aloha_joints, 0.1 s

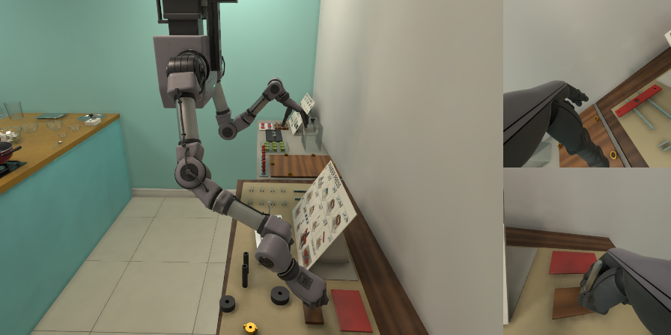R joints 4 37 60 58 -31 4, 458 -569 60, 16 31 -94, 88 -48 0, 11, tips 15 33 124, 21 58 125, 5 60 125, -11 40 66, -27 38 59. L joints 7 3 131 3 -101 2, 450 280 335, 0 0 -100, -100 0 0, 96, tips 15 12 123, 26 -105 124, 5 -106 125, -16 -106 122, -40 -102 103. Torso joints 683. Base. Camera 307 -1250 788, -5 91 -41, 100 5 0
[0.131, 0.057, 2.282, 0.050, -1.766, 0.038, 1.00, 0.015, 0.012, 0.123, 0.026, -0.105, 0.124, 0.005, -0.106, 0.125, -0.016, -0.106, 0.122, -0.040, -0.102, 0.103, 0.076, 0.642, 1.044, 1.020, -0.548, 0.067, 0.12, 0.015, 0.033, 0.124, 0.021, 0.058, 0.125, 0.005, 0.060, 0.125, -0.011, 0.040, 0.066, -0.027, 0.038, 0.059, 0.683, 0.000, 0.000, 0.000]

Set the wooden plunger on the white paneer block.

[0.131, 0.056, 2.282, 0.050, -1.766, 0.038, 1.00, 0.015, 0.012, 0.123, 0.026, -0.105, 0.124, 0.005, -0.106, 0.125, -0.016, -0.106, 0.122, -0.040, -0.102, 0.103, 0.075, 0.643, 1.044, 1.021, -0.548, 0.067, 0.00, 0.017, 0.048, 0.119, 0.020, 0.049, 0.123, 0.005, 0.053, 0.122, -0.011, 0.040, 0.063, -0.027, 0.038, 0.056, 0.683, 0.000, 0.000, 0.000]
